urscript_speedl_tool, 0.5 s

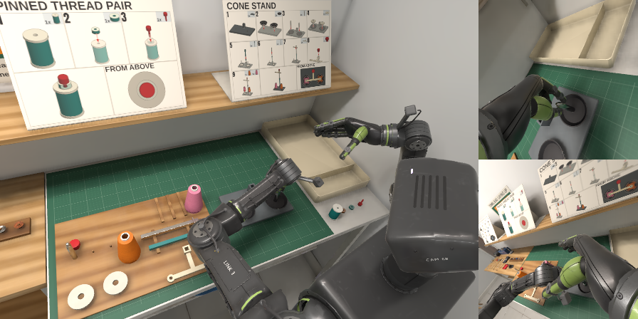R 328 499 609, -82 42 -38, -42 0 91, 96, tips 15 -12 123, 21 106 124, 4 106 125, -13 107 122, -28 104 102. L 258 787 663, -1 100 0, -22 0 -98, 0, tips 4 -36 125, 26 -53 126, 7 -45 69, -10 -42 61, -22 -41 56. Base. Camera 1681, 10 70 71, 99 -14 0

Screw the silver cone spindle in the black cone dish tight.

speedl(in_tool([0.000, 0.001, 0.000, 0.00, 0.00, 0.00]), a=5) # right
rq_move(0) # right
set_thumb([0.000, 0.000, 0.000]) # right
set_index([0.000, 0.000, 0.000]) # right
set_middle([0.000, 0.000, 0.000]) # right
set_ring([0.000, 0.000, 0.000]) # right
set_little([0.000, 0.000, 0.000]) # right
speedl(in_tool([0.000, 0.000, 0.000, 0.00, 0.00, 0.00]), a=5) # left
rq_move(232) # left
set_thumb([0.030, 0.011, 0.000]) # left
set_index([-0.026, -0.011, 0.000]) # left
set_middle([0.000, 0.000, 0.000]) # left
set_ring([0.000, 0.000, 0.000]) # left
set_little([0.000, 0.000, 0.000]) # left
set_base([0.000, 0.000, 0.000])
